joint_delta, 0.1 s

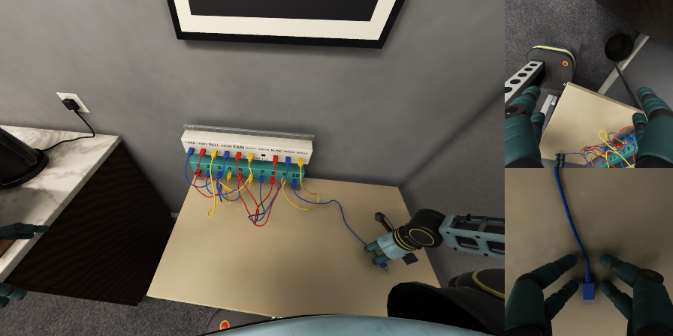R joints 34 101 -89 119 66 -38 112, 230 -443 795, 1 0 -100, 13 -99 0, 27, tips 19 -22 131, 19 21 131, -19 22 131, -19 -21 131. L joints 74 114 -79 119 109 -79 -167, 303 439 1021, 5 -26 -96, 99 16 1, 112, tips 19 66 131, 19 -66 131, -19 -66 131, -19 66 131. Torso joints 751. Base. Camera 126 -13 1446, 63 -11 -77, -17 -99 0

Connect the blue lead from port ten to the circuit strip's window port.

R500498500499499500501497t500503500i500497500m500498500r500503500 L500500500500500500500500i500500500m500500500r500500500 B500500500
